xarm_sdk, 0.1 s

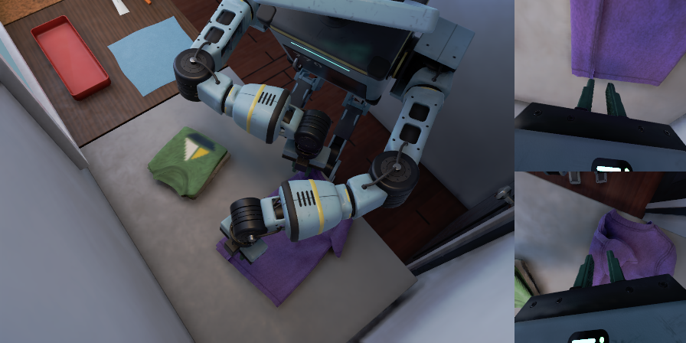R 380 93 866, 0 0 -100, -20 98 0, 24. L 660 75 865, 11 -5 -99, 27 96 -2, 22. Base. Camera 847 218 1827, -37 -21 -90, -54 84 2
right.set_servo_cartesian([380.4, 93.0, 866.4, 179.9, -0.2, -168.7])
right.set_gripper_position(189)
left.set_servo_cartesian([660.0, 74.8, 864.5, -179.0, 7.1, 164.5])
left.set_gripper_position(172)
base.move(0.0, 0.0, 0.0)

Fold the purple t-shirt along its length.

right.set_servo_cartesian([380.5, 89.4, 882.9, 179.7, -0.2, -169.5])
left.set_servo_cartesian([647.6, 94.7, 879.4, -181.4, 5.1, 161.7])
base.move(0.0, 0.2, 0.0)
